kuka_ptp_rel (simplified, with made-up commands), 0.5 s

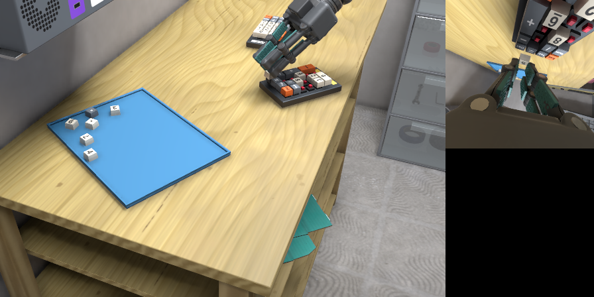R joints 167 59 -21 105 13 -31 -103, 678 -567 77, 57 53 -63, -69 73 -1, 15. Torso joints 546. Camera 555 317 539, 19 -77 -61, -97 -24 1

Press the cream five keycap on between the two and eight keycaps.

PTP_REL {A1 2.45, A2 -7.75, A3 -13.30, A4 4.49, A5 21.63, A6 -4.38, A7 -20.16}
GRIP(5.9)
SET_torso({t1 -1.5})
